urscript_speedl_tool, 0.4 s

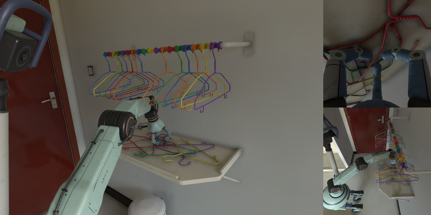R -35 482 1031, 21 95 24, 56 -32 76, 22, tips 0 -19 133, 17 10 133, -17 10 132. Base. Camera 490, -2 27 96, 100 7 0

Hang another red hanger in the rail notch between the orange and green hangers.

speedl(in_tool([0.000, 0.000, 0.000, 0.00, 0.00, 0.00]), a=5)
rq_move(234)
set_thumb([0.000, 0.015, 0.000])
set_index([-0.012, -0.008, 0.000])
set_middle([0.009, -0.004, -0.001])
set_base([0.000, 0.000, 0.000])
